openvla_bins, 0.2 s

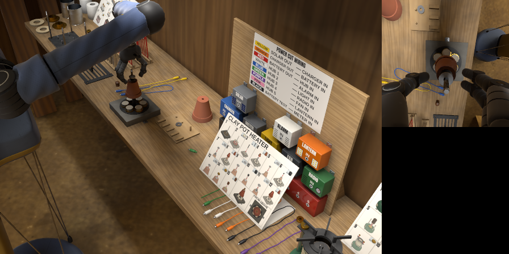R -293 -254 2243, -1 78 63, -83 35 -44, 73, tips 0 -48 175, 15 47 177, -15 48 177. Base. Camera 1439, 1 -78 -63

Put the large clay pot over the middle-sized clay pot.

128 128 128 128 128 128 130 128 127 128 128 130 129 128 129 129 128 128 128
